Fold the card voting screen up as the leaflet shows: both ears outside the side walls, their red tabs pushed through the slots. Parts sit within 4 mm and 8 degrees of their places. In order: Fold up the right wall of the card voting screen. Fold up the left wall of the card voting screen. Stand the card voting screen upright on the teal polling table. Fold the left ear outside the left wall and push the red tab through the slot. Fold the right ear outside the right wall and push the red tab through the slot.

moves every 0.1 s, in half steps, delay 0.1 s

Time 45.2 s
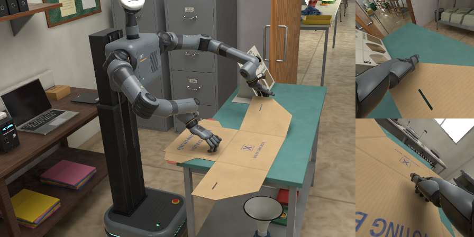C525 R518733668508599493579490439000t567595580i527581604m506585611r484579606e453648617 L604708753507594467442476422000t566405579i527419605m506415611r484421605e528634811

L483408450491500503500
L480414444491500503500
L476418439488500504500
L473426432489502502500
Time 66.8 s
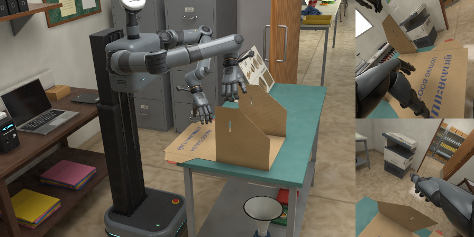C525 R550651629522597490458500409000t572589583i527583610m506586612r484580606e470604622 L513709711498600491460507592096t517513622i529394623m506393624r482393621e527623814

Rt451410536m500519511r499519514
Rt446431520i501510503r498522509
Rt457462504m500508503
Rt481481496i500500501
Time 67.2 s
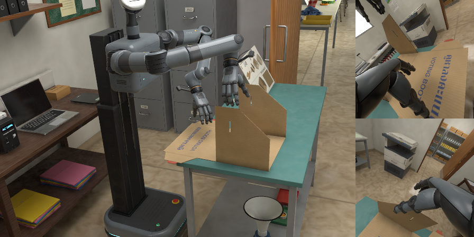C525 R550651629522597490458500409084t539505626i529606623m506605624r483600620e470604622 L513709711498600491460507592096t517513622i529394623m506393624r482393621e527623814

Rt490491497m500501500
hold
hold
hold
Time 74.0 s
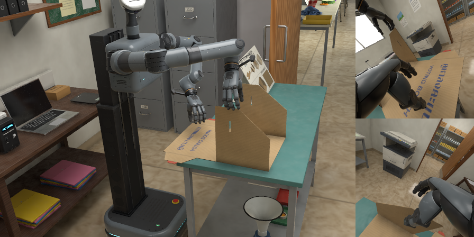C525 R550656626522597489457500410063t517508624i527587625m506589625r484587621e469602622 L504711710500595468461530587064t517495624i527416625m506412624r484411621e507642830

R500508500t500513500i499489500m500488500r501488500e501496503 L473510501473498497500t500494500i500505500m500511500r501512500e379568542
R500510500t500511500i499488500m500488500r501488500e501496503 L467512502469498496500t500496500i500503500m500505500r500505500e371562535
R499510502t500509500i499488500m500488500r501488500 L462512504467498495500t500497500m500504500r500504500e379548523
R497512501t500508500i499489500m500488500r501490500 L458514501463498495500t500497500
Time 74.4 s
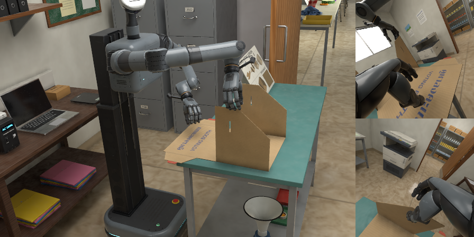C525 R550658626522597489457500410035t517522624i526572625m506574625r485572621e469602622 L498713710503586449462548579049t517488624i526423625m506421625r485421621e483655837

R499514497t500503499i500497499m500499499r500496500 L460516500463498495500t500496500m500502500
R499514497t501516496i499490498m500495499r500497500 L457518500464498496500i500502500
R500512500t500502500i500498500m500497500r500499500 L457520500466500497500t500489498i499507499m500504499
R500510500t501509498i499493499m500495500 L457524503466500497500t500497500i500502500m500501500
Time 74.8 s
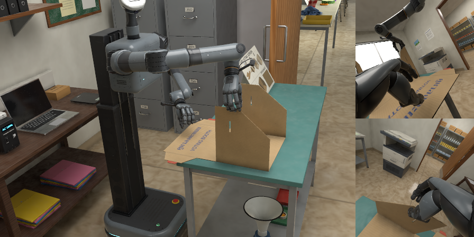C525 R550660626522597489457500410018t517532622i525564624m506569624r486566621e469603622 L490715709507572430463566565044t517484624i526424625m506423624r485423621e470659838

Rt499494502i500502501m500499501 L459524504466500497500t499501500i500498500
R500502500m500499500 L463520502469500496500m500498501
L477512499481500497500
R500500500i500502500 Lt500501500m500499500
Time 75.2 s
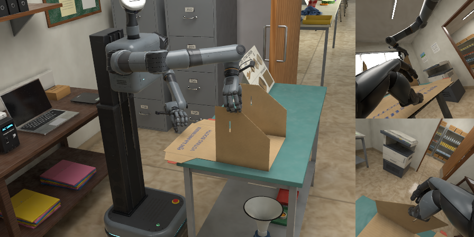C525 R550661626522597489457500410020t517529624i525565625m506566624r486566621e470603622 L482719710509553415465581547043t517483624i526424625m506423625r485423621e464665833

hold
hold
hold
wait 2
L500498500
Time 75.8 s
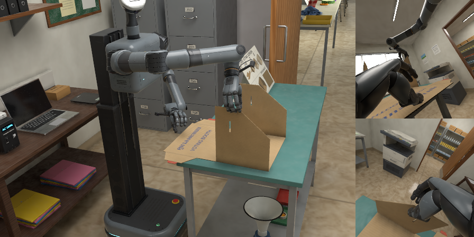C525 R550661626522597489457500410021t516528624i525566624m506565624r486566621e470603622 L482719709509553415465581547044t517483624i526423625m506423625r485423621e465666833

hold
hold
R500504500t500501500 L500504500
R500532500t500505500i500496500m500495500r500495500 L498524499
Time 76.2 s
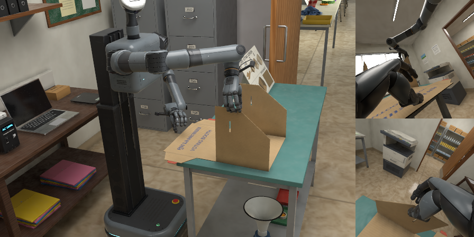C525 R550661626522597489457500410021t516528624i525566624m506565624r486566621e470603622 L482719710509553415465581547044t517483624i526423625m506423625r485423621e465665833

R499558497t500506500 L498544499
R499546497t500506500i500496500 L498554499
Rt500505500i500495500m500495500r500495500 L502550497
Rt500505500m500495500r500495500 L509534494
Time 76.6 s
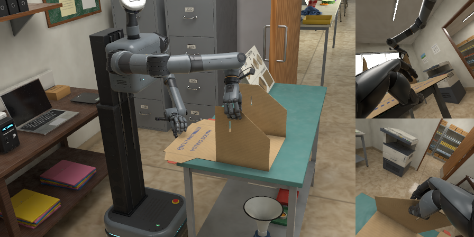C525 R550670625522597489457500410010t516535624i525561625m506560624r486561621e470607622 L482729709509552415465581547044t517483624i526423625m506423625r485423621e466671829

Rt500505500i500495500m500495500r500495500 L519516489
Rt500505500i500495500m500495500r500495500 L526506486
Rt500505500i500495500m500495500r500495500 L529502485e530504491
Rt500501500i500495500m500500499 L518500490
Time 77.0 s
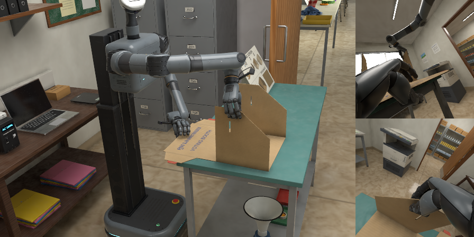C525 R550669625522597489457500410000t516538624i524556625m506555625r487554621e470607622 L487732706509552415465581547044t517483624i526423625m506423625r485423621e471673826

R500504500t501509497i500497499m500498499r500495500 L507500497
R502514501t503523490i499490495m500495497r500497499
R502524501t506535481i499484491m500490495r500495498
R502524501t506536480i499481491m500490495r501493497
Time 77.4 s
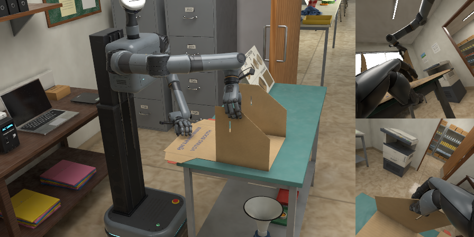C525 R550670626523597489457500410000t516541623i524554624m506554624r487553621e471607622 L488731706509552415465581547044t517483624i526423625m506423625r485423621e472673826

Rr501493497
Rr500494497
Ri499482491
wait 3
L504502498
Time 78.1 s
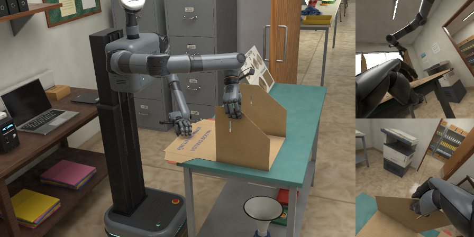C525 R551670626523597489457500410000t516541623i524554624m506554624r487553621e471608623 L488732706509552415465581547044t517483624i526423625m506423625r485423621e472673826

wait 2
L502500497
hold
L502488497
L502466497501502498500
